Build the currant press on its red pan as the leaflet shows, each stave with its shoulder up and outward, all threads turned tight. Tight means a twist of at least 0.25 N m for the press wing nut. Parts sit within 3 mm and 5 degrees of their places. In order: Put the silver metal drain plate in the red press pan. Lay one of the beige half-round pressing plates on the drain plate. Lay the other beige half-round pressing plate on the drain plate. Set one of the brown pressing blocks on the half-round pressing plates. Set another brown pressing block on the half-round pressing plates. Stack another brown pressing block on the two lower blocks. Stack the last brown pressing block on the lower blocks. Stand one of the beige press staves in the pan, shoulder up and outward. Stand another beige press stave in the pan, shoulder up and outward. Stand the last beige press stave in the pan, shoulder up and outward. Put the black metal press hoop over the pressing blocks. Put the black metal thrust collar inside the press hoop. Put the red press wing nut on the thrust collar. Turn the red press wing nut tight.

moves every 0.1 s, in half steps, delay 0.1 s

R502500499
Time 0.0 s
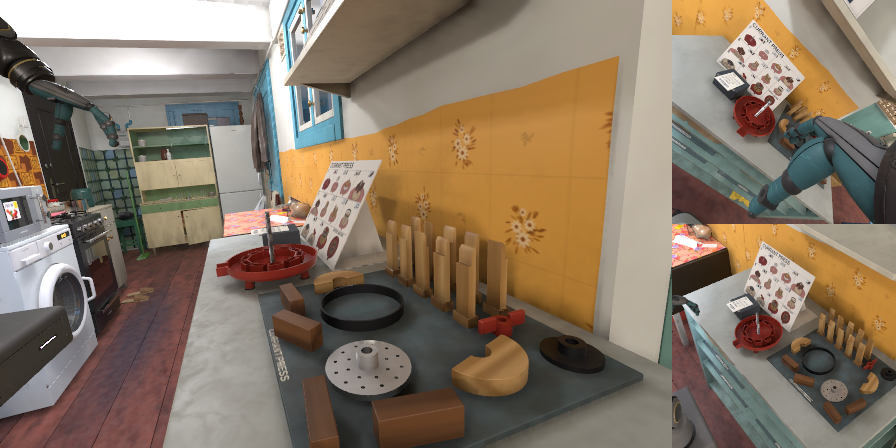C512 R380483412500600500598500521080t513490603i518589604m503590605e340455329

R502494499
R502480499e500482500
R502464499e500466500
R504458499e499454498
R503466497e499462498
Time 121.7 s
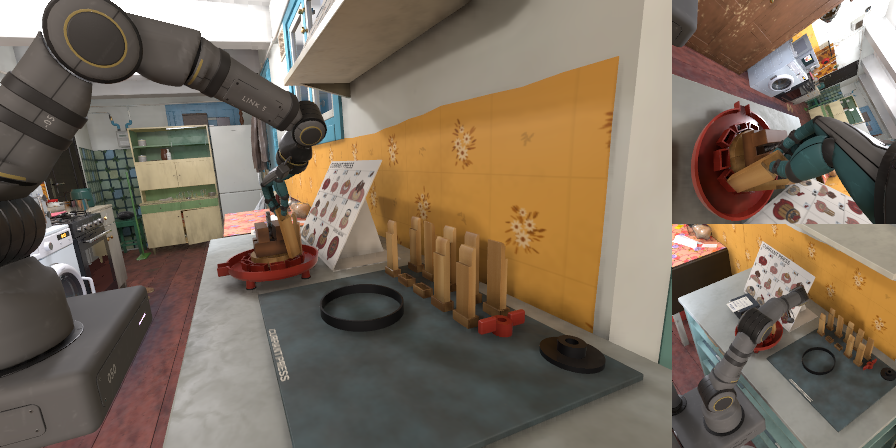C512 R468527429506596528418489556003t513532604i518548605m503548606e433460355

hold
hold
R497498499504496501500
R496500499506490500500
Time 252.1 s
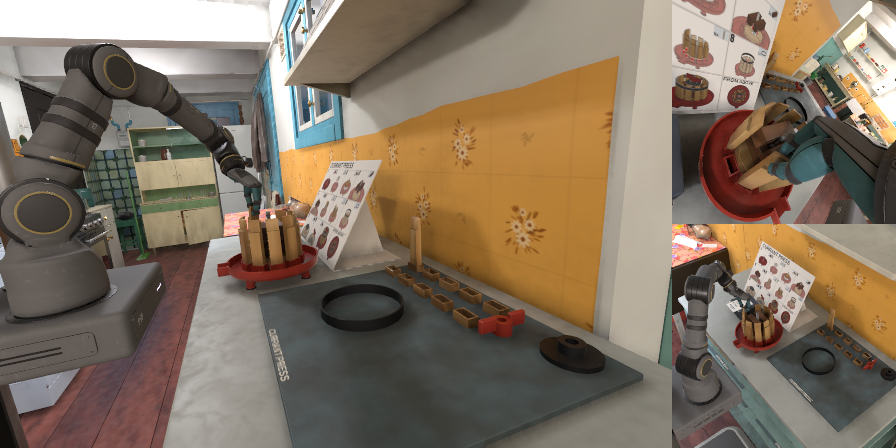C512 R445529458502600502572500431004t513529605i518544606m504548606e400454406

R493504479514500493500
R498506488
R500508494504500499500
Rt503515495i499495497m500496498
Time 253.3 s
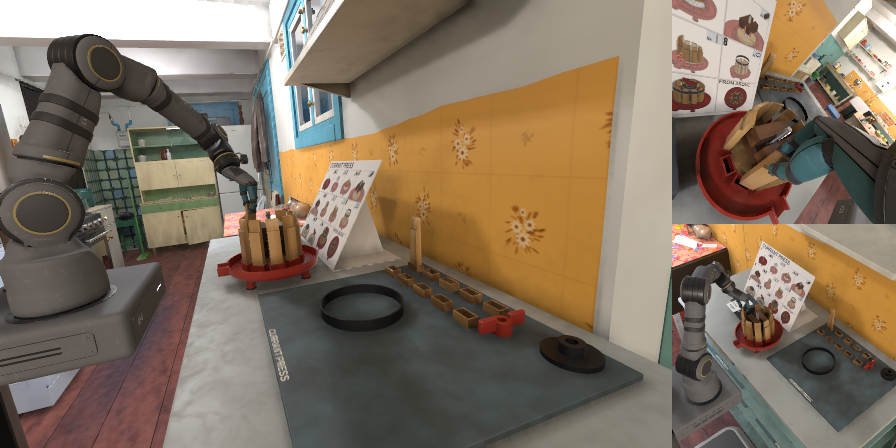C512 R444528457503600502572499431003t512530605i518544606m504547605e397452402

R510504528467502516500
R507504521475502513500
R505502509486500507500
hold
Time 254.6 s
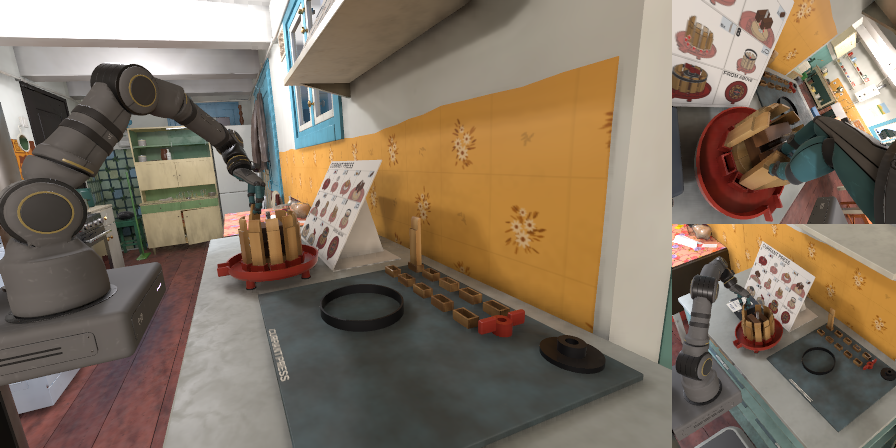C512 R446530461496599486571493429003t512530605i518544606m504547605e405460413

R506502500506500500500
R504498494514500497500
R499496485520500491500
R493494479525500487500
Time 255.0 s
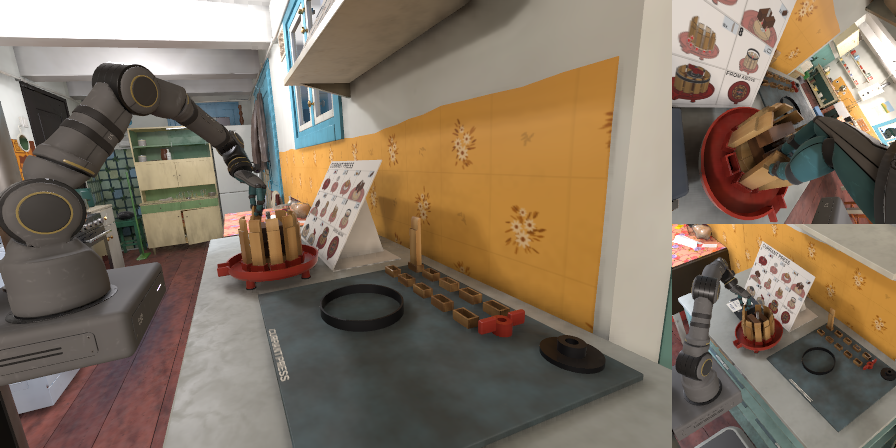C512 R446531462496599489571495429003t512530605i518544606m504547605e405460412

R489494474527500486500
R489498474527498486500t504515495m500497499
R488500472525498487500
R489502476521500488500
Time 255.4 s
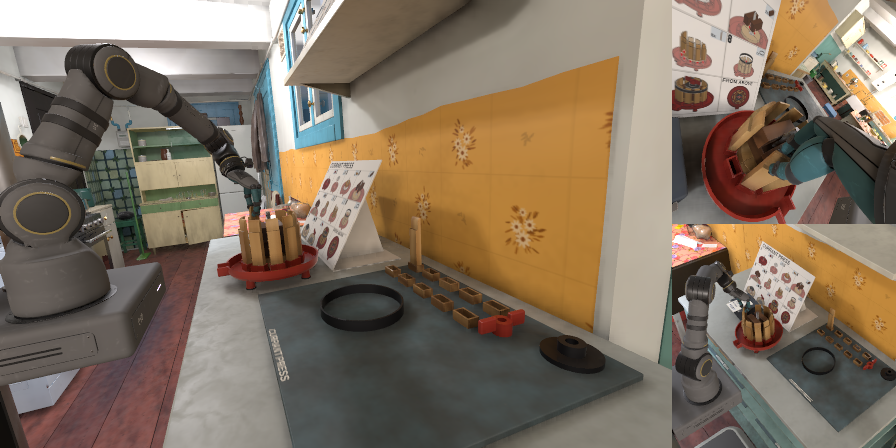C512 R445530459504600504571500429003t512530605i518544606m504547605e400454404

R493502481516500492500
R496502489
hold
R501500497
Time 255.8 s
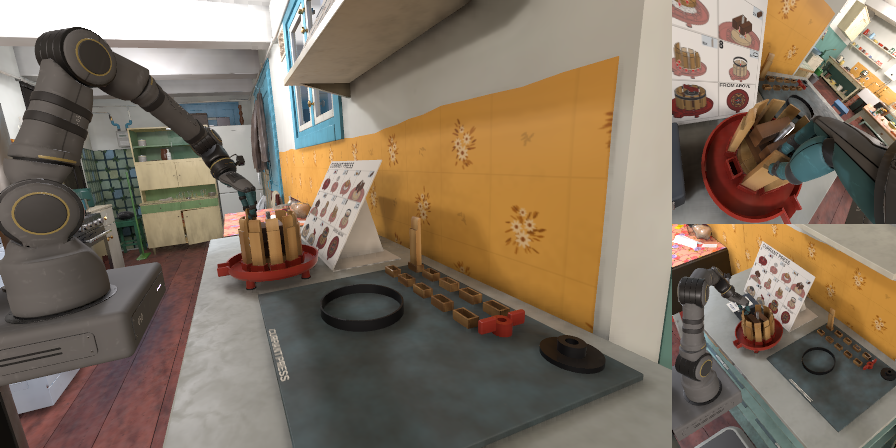C512 R444531456510598515571503430003t512530605i518544606m503548605e395450399

hold
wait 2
R501508497
R501514497
R501516497
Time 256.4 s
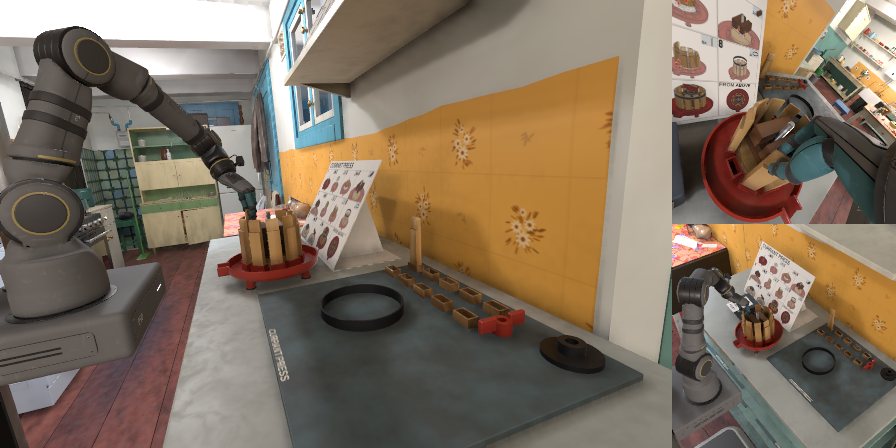C512 R444532455510598515571503430003t512530605i518545606m503548605e395450399

R501510497
hold
hold
hold
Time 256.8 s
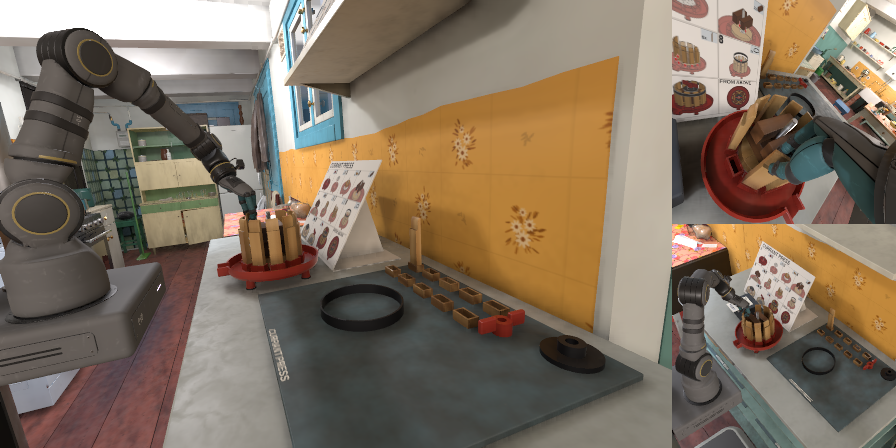C512 R444533455510598515571503430004t512530605i518545606m503548605e395451399

R502500499t503511496i500496498m500498499
Rt501504499i500498500m500499500
Rt500499500i500501500m500501500
Rt500499500
Rt500498500i499502501m500502500
Rt500498500m500503500
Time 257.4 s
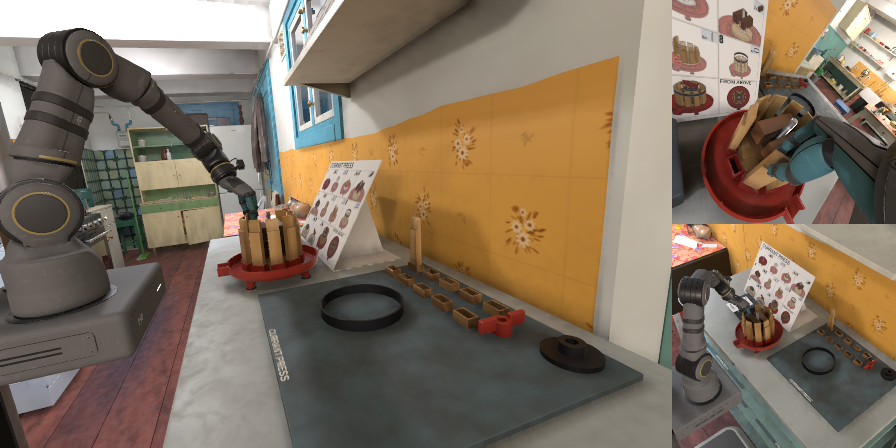C512 R444534455510598515571503430007t512528605i518546606m503549606e396451399

Rt500495500i499506500m500506500
Ri500510499m500506500
Rt500498500i500509499m500503500
Ri501508499
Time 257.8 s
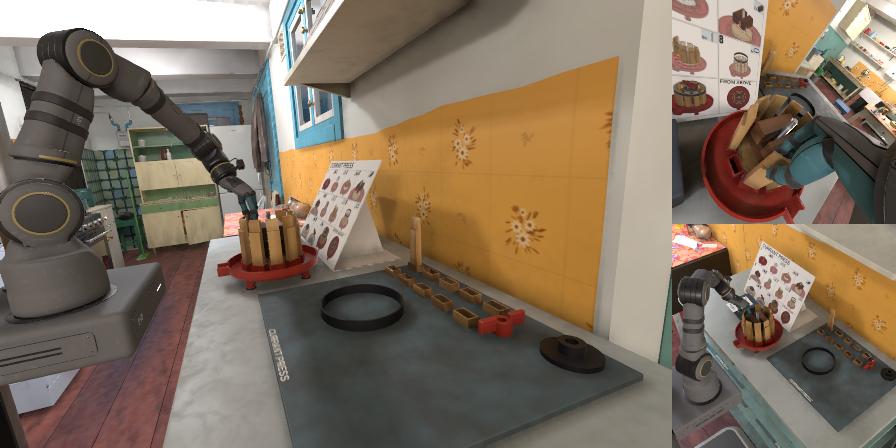C512 R444533455510598515571503430018t512523605i517553607m503555606e395451399

Ri501503499
Ri500500499
R501496497i500498499
R501482497
R507462495
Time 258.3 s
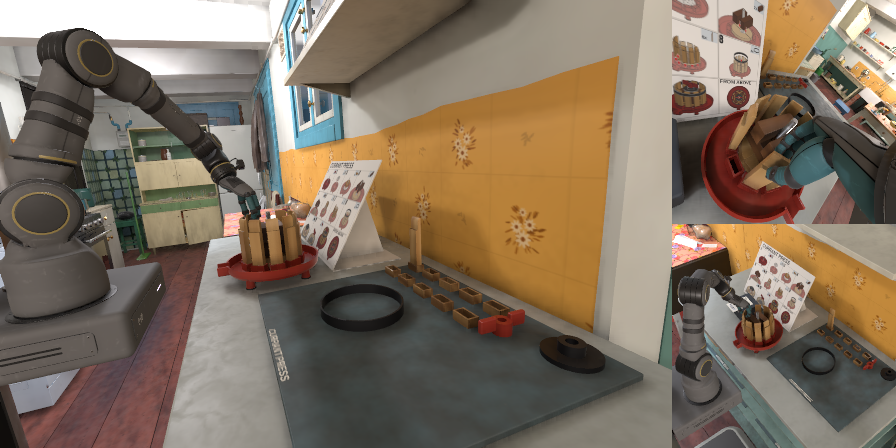C512 R444533455510598515571503430018t512524605i518555605m503555606e395451399

R529444487498492501500
R557436475496482499500
R593450464490470497500
R617470460490462495500
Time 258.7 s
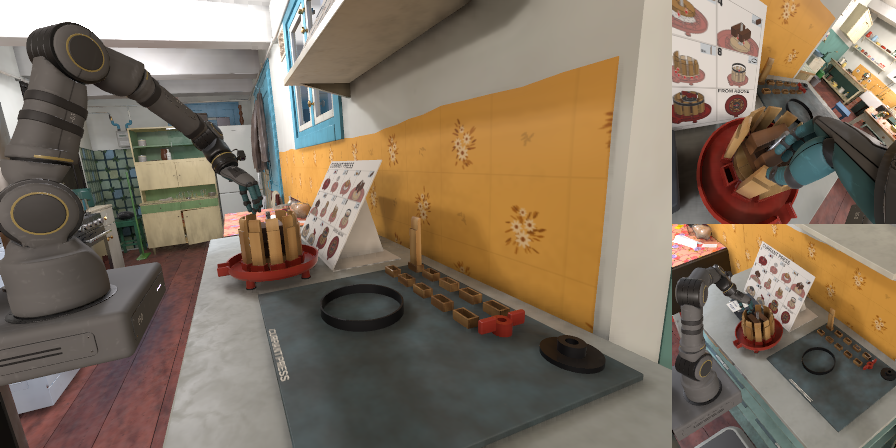C512 R447526454509599514574503432018t512524605i518555605m503555606e393449396

R633490461490458495500
R638500463490458495500
R640504464489458493500
R640506464491458493500
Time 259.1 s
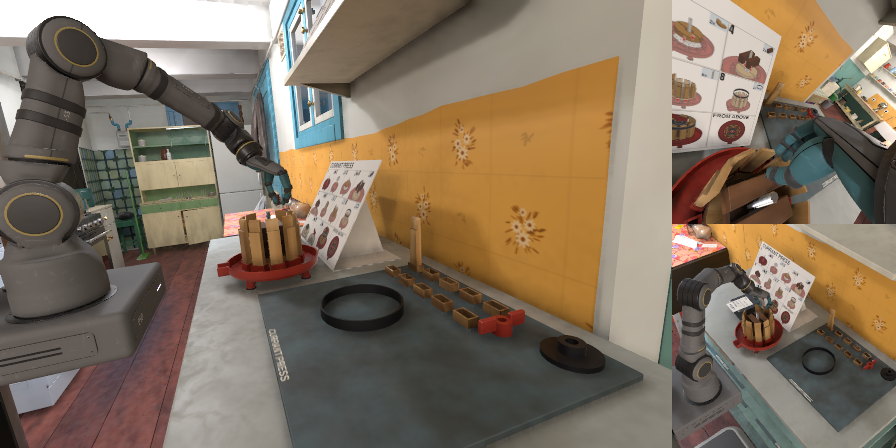C512 R468522447508599510587498451018t512524605i518555605m503555606e396449394

R640506462490456491500
R640506462492456490500
R638506463492456490500
R638506465494458489500
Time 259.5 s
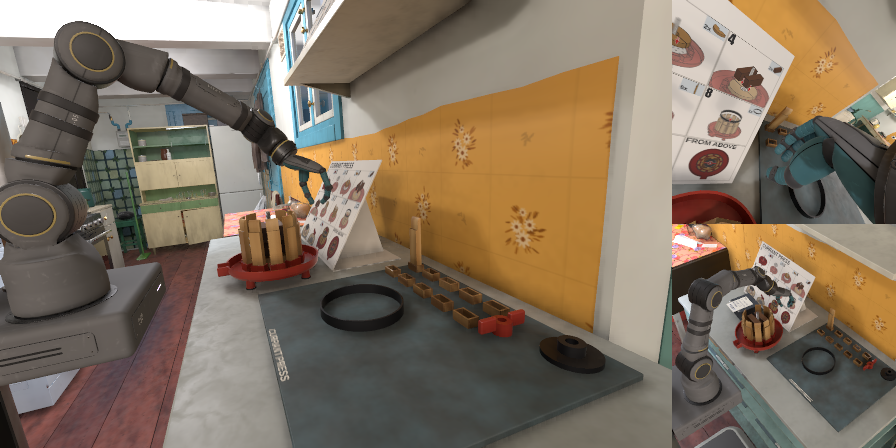C512 R491523441510599506596492474018t512524605i518555605m503555606e405452394

R638506465494458489500
R638508465494456489500
R638508465495456487500e593564462
R638510465495456487500
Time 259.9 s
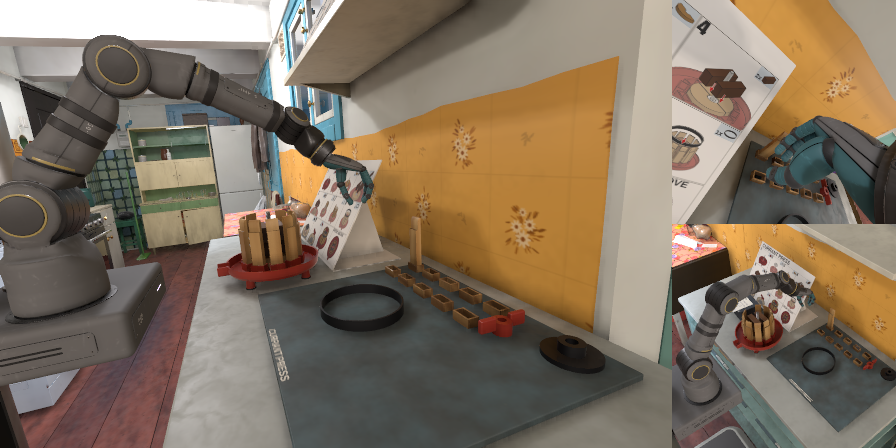C512 R514524436514599504599486499018t512524605i518555605m503555606e417459392

R631516470497458486500
R620522474498462488500
R588532483501474491500
R552538492502484495500
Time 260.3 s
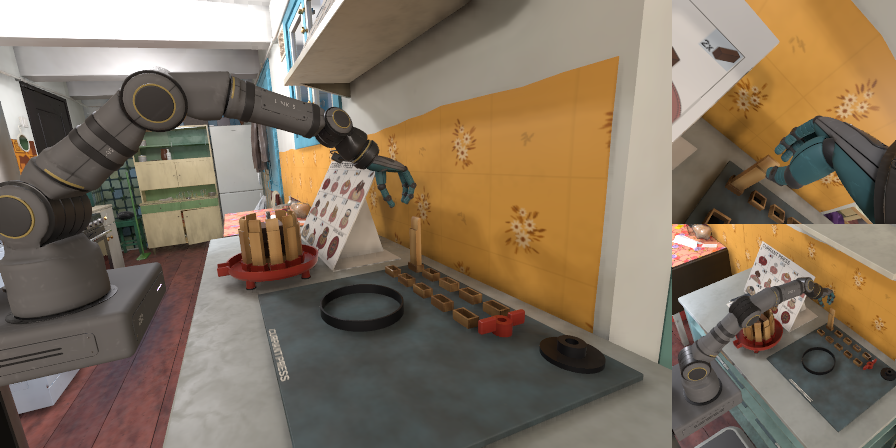C512 R536527431519598505595480524018t512524605i518555605m503555606e433474385

R522530501
hold
hold
hold
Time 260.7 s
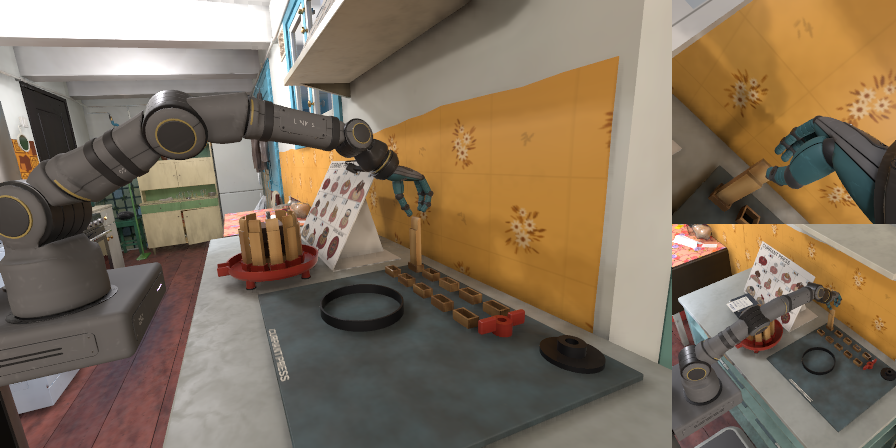C512 R543532430521598507593478531018t512524605i518555605m503555606e439482384

hold
hold
hold
R498500501
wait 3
R499512498499500498500
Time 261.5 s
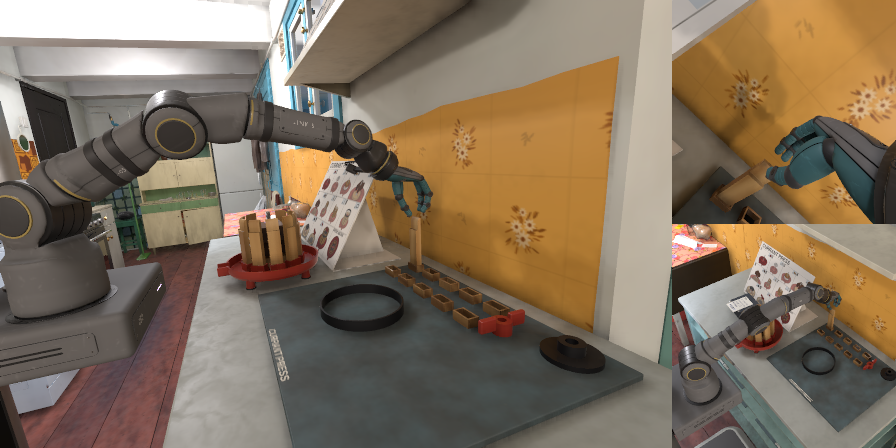C512 R543532430521598508593478530018t512524605i518555605m503555606e439482384

R499526498
R500536500
R500534500
R500524500
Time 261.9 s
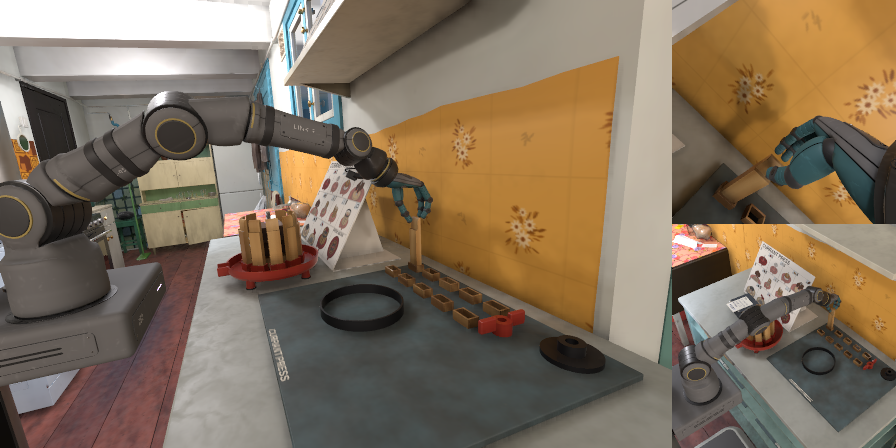C512 R543536430521597507593477530018t512524605i518555605m503555606e439482384

hold
hold
hold
Rt501505499i500498500m500496499
Rt501507499i500496500m500494499
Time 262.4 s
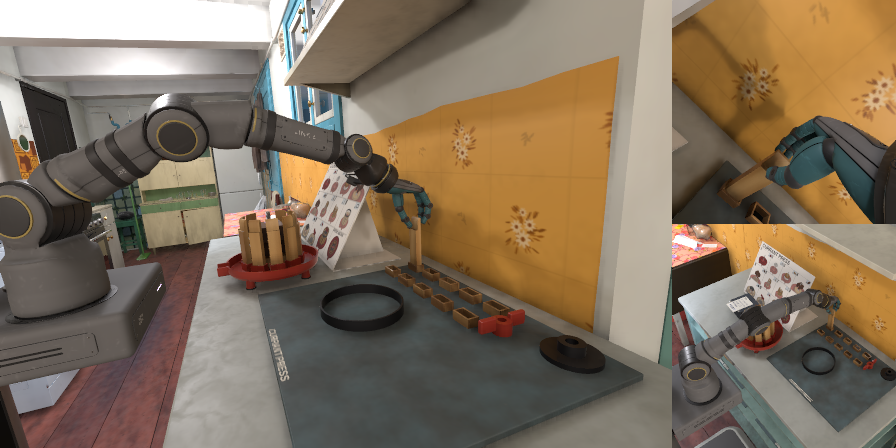C512 R543538430522597507592477530018t512524605i518555605m503555606e439483384

Ri500496500m500495500
Rt500504500i500495500m500496500
Rt500503500i500495500m500496500
Rt500501500i500495500m500495500
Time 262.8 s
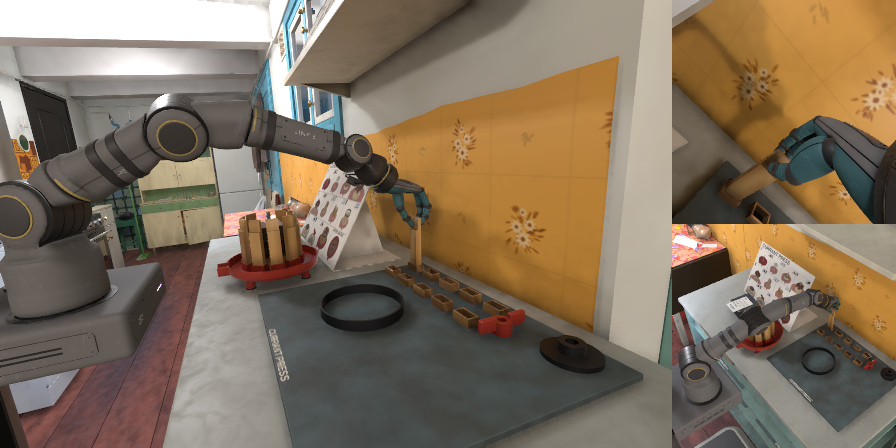C512 R543538430522597507592477530007t513530604i518551605m503549605e439483384

Ri500499500m500499500
Rt501512496i499494497m500497498
Rt502523490i499488494m501494496
Rt503528486i499483492m501491495
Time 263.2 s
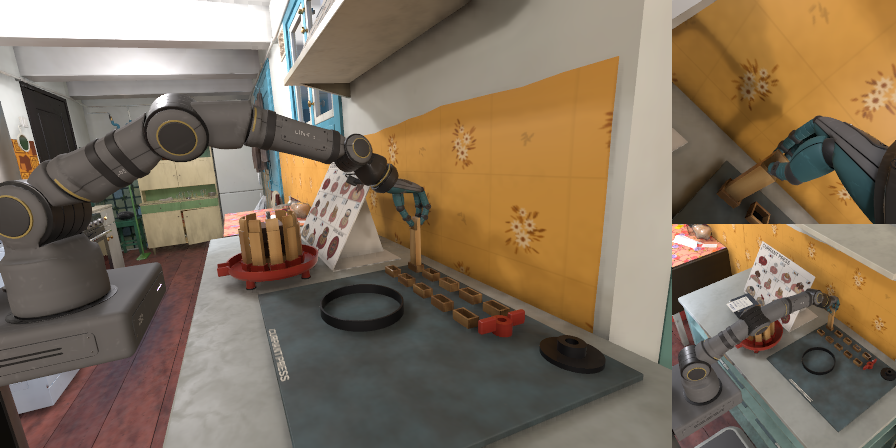C512 R543538430522597507592477530005t513530604i518548605m503547606e439483384

R497498499i499483492
R490496497i499482492m500490495
R480496492
R471494489i496484492
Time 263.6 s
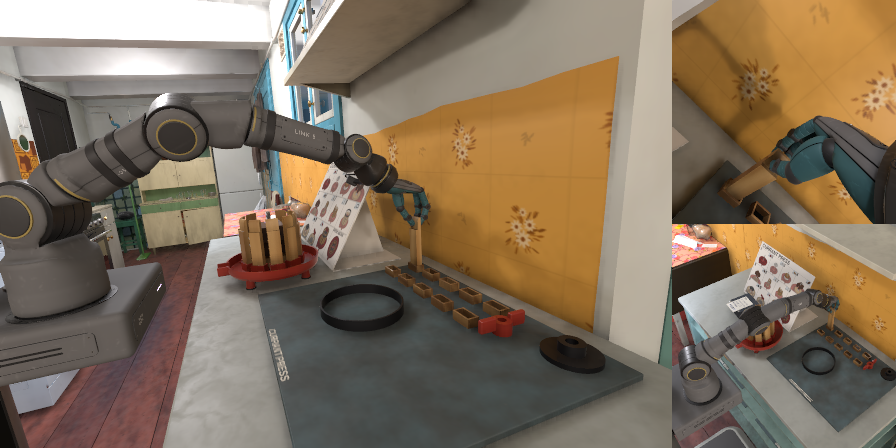C512 R542538430522597507593477530002t513533604i521547605m504548605e439483384

R466490487
R471480489
R478470491
R487462494
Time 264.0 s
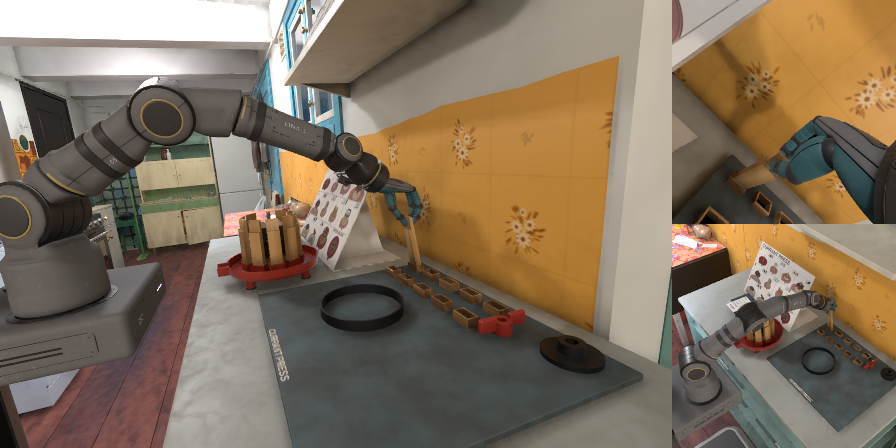C512 R538537428522597507592477530002t512532604i514547604m503547605e435476382

R492460496
R497470499
hold
hold
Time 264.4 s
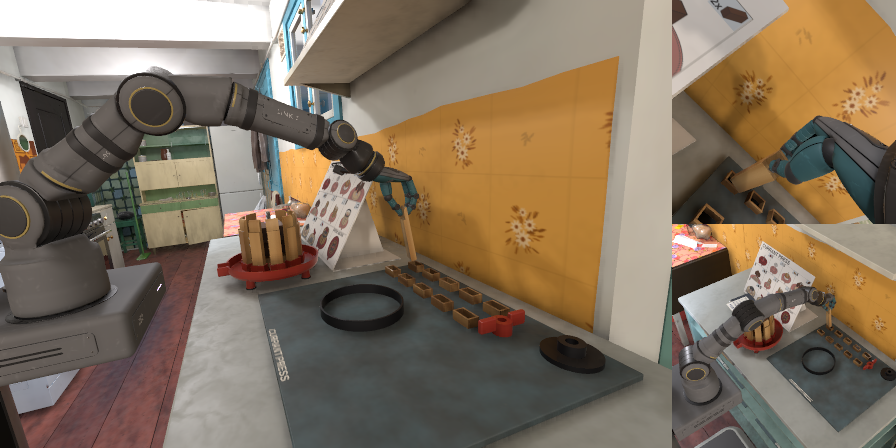C512 R536531428522597507592477530001t514532604i514547604m503546604e433473381

hold
R499498498t502526487i503482492m501493497
R497496499t501524489i503484493m501494497
R492482495500504500500t500520491i503487494m500495497
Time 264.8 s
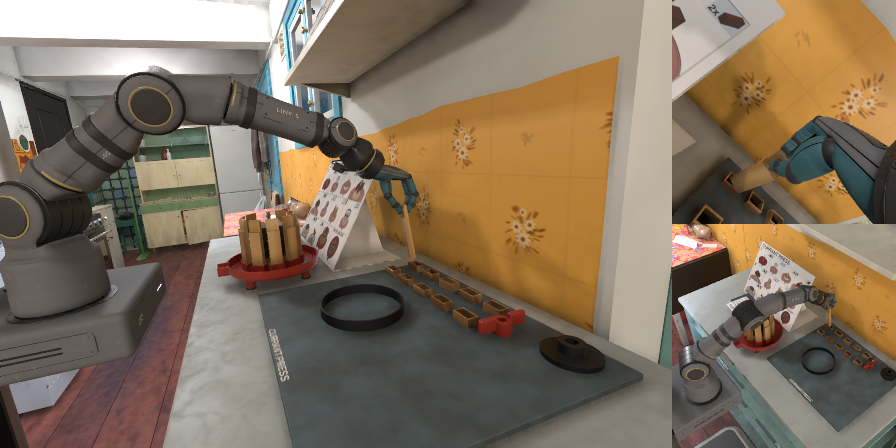C512 R536530428522597507593477530001t514532604i514547605m503546604e433473381

R483462489503510501500t499517493i502489496m500495498
R472430480503520501500t499515494i501491496m500496498
R461404474504528501500t499513495i499493498
R451384469504534501500t500512496i499494498e430434502
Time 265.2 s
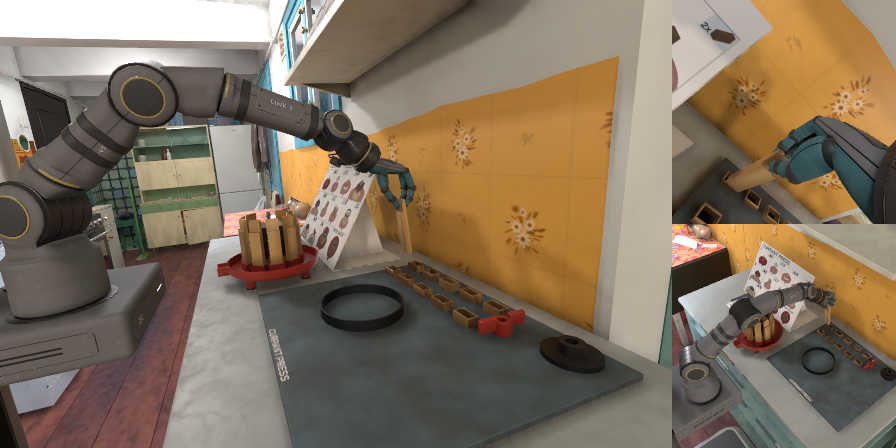C512 R534525426522597507594477526002t513532604i518547605m504548605e430469381

R442378470505538502500t500511496e427438503
R431390491507544502500m500495498
R416408522507550502500t500511496i500494498m500496498
R404438558509554501500t500510496i500495498
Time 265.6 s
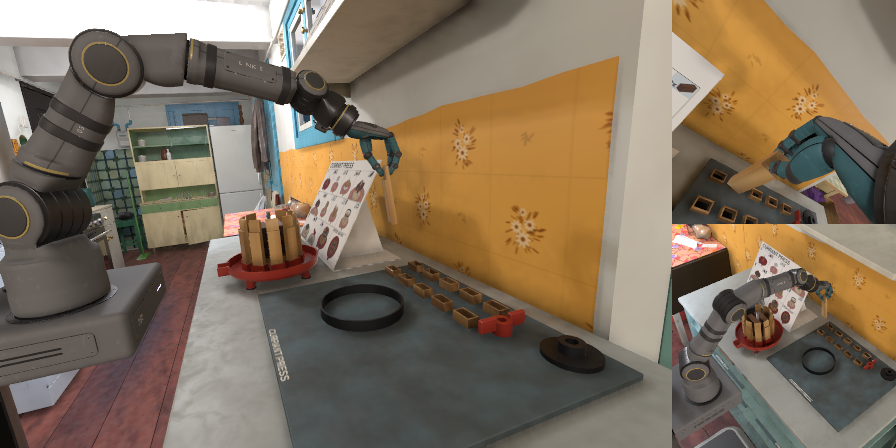C512 R524506422523597506597477505003t512532604i518547605m504548605e418458382

R398460582508558499500
R395476593509558497500
R393480598509560497500
R393480598509560495500t500510497
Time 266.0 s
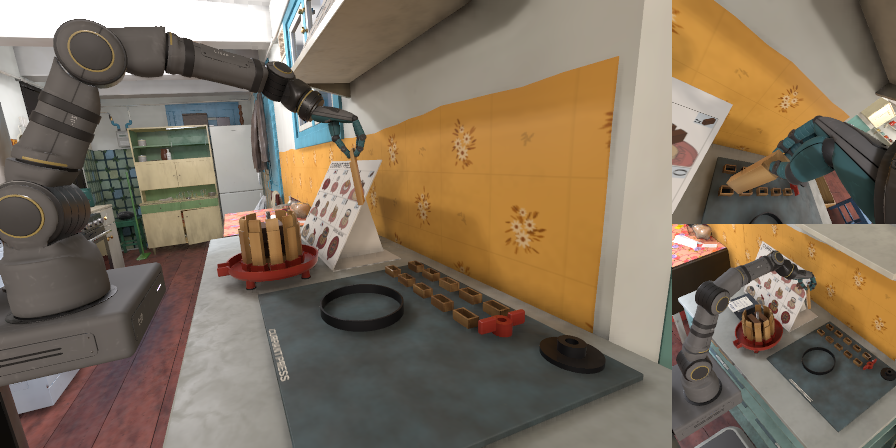C512 R508497433524597504593477473003t512531604i518547605m504548605e407453390

R392482601507560495500
R394482600507558495500
R392484603507558495500
R391484599507556495500
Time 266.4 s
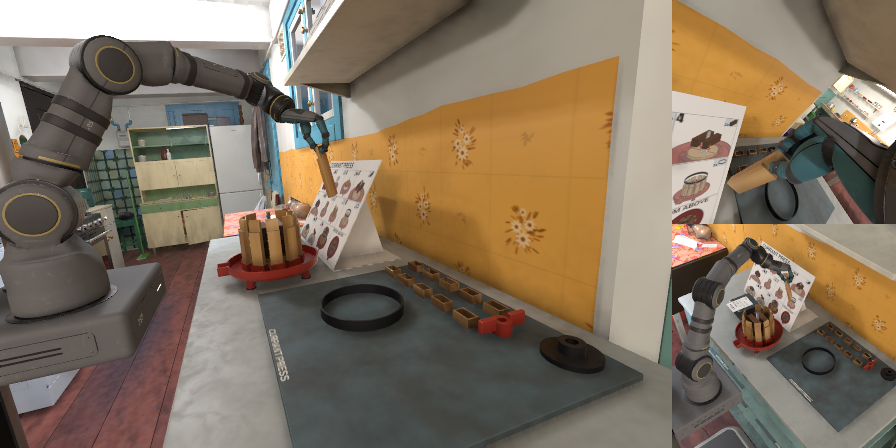C512 R490494450528596500578477442003t512531604i518547605m504548605e407455401

R388490596504552494500
R379506578503538497500
R372522557501522497500
R365536538500508500500e465490510
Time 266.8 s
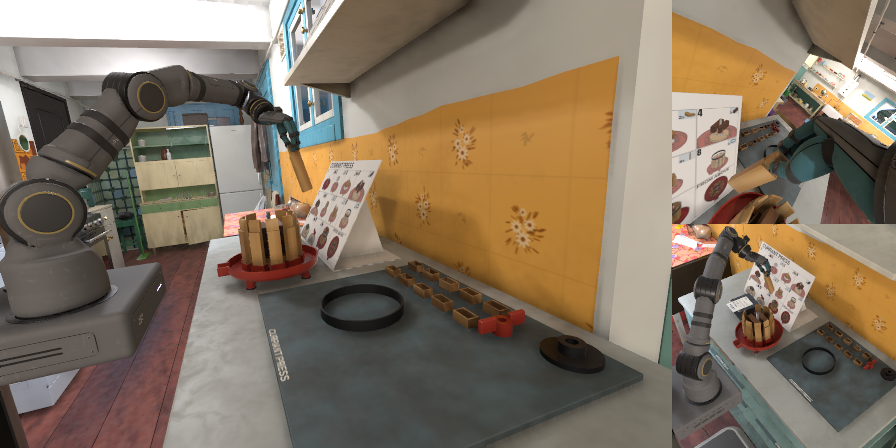C512 R471492466530595494556477421003t512531604i518547605m504548605e407464417

R363542528498500501500
R365546526499496503500t501510496
R373554520499498503500e459486504
R415576501500512500500e472496510
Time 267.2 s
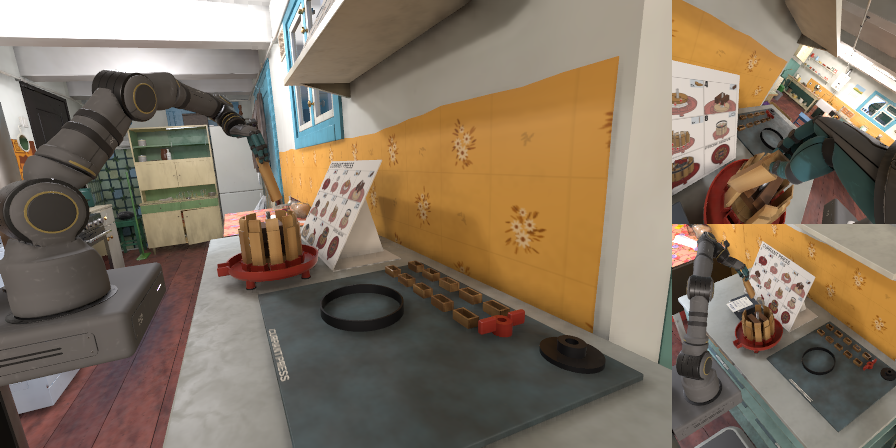C512 R449498472531595494554477419003t512531604i518547605m504548605e400462418

R468600477501530497500e486508516
R515614459502542495500e505518519
R534612454502542495500e508522523
R533588461503532497500e511518517
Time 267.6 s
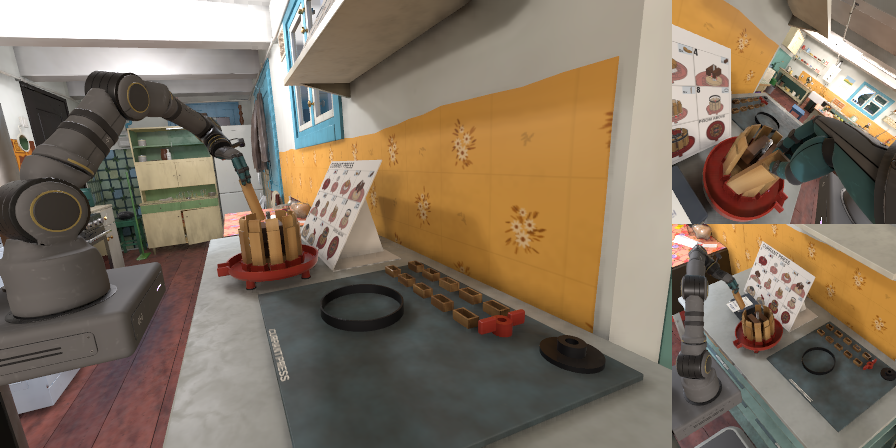C512 R439513470532594490543477413003t513531604i518547605m504548605e397462420

R525564468501520497500
R514534480502510499500
hold
Rt502510497
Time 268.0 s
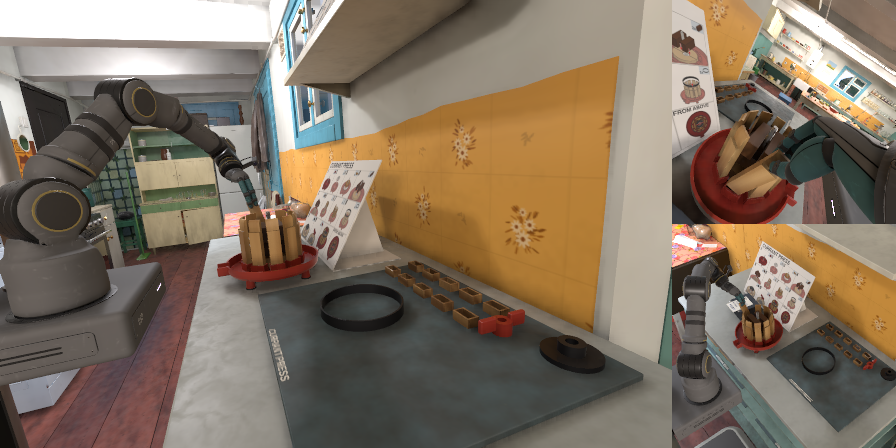C512 R444526464532594486529477407003t513531604i518548605m504548605e399465422

hold
hold
hold
hold
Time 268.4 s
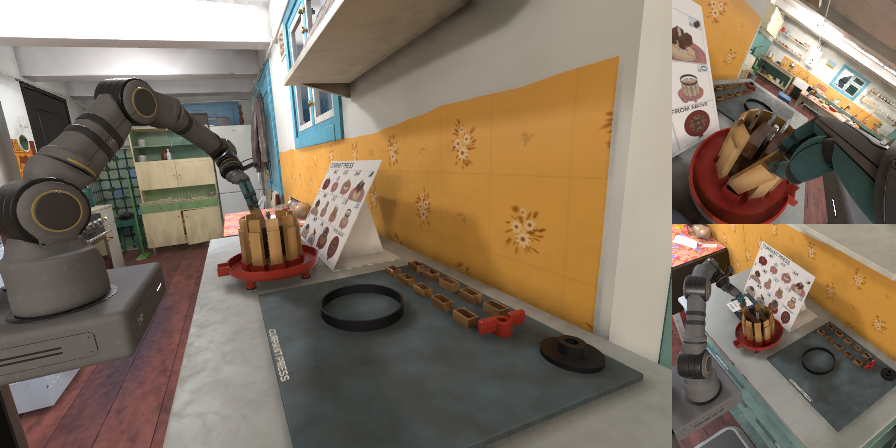C512 R444527464531594486529477407003t513531604i518548605m504548605e399465422

hold
R503498497
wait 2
R503500497500498500500
R505502496
R507506495
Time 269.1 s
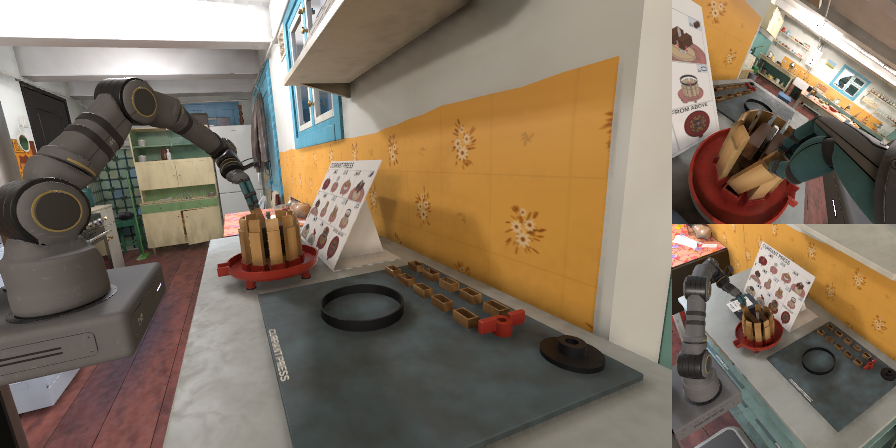C512 R444527464532594487529477407003t514531604i518548605m504548605e399464422

R505510496
R503514497
R499512498
R497508497499500503500
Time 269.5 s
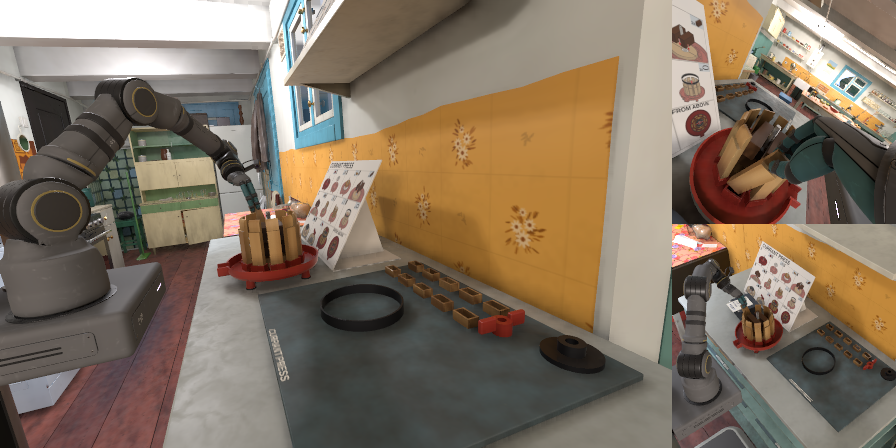C512 R445528463532594487530477407003t514531604i518548605m504548605e399465422

R497502497498500507500
R504498499497500514500
R513494500495502521500
R525494497499502526500
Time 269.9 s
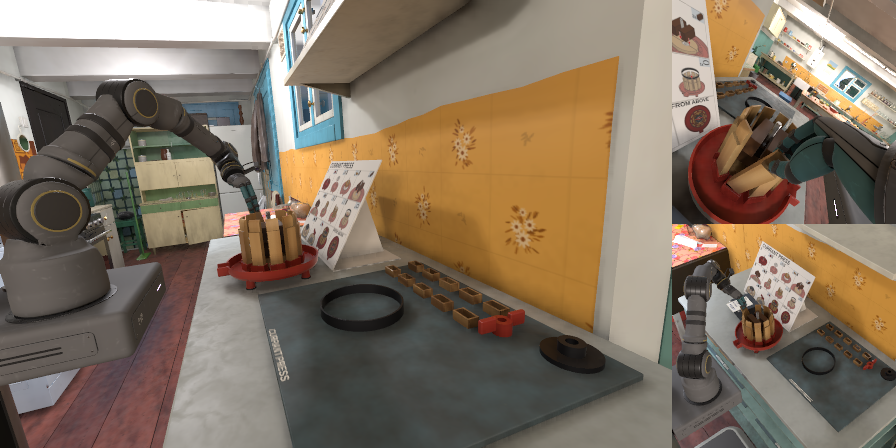C512 R444529463529595486531477408003t514531604i518548605m504548605e400465422

R530496495503502531500
R535498492505502532500
R535498492505502532500
R530500494503500526500
